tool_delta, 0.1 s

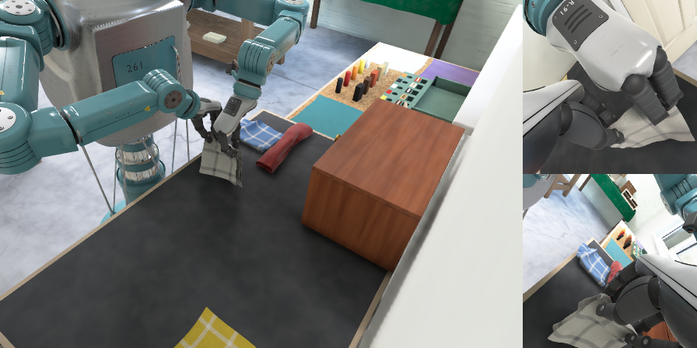R -92 553 753, 16 99 5, 58 -14 80, 2, tips 15 37 125, 21 57 125, 4 51 126. L -38 554 706, 12 99 7, 58 -13 80, 1, tips 15 -36 126, 20 -52 126, 4 -52 126. Base. Camera 687, 4 67 74, 100 -6 0

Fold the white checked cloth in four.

R513537503498500500498t501515495i500494498m500493496 L512538503496500500499t502481493i500513495m501507497
